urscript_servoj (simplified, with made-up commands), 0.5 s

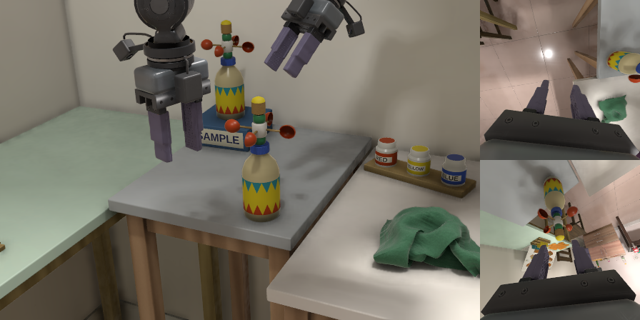R joints -30 23 -3 124 -56 -34 16, 282 -121 275, 34 58 -74, -86 50 0, 46. L joints 64 35 -107 107 -64 -30 -42, 328 153 223, 0 0 -100, -34 -94 0, 44. Torso joints 756. Base. Camera -145 859 571, 43 -81 -40, -89 -45 -4
right: servoj([-0.5301, 0.3980, -0.0496, 2.1658, -0.9768, -0.5996, 0.2816])
right: rq_move(131)
left: servoj([1.1105, 0.6162, -1.8639, 1.8662, -1.1197, -0.5153, -0.7351])
left: rq_move(136)
set_torso([0.756])
set_base([0.000, 0.000, 0.0000])

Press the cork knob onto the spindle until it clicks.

halt
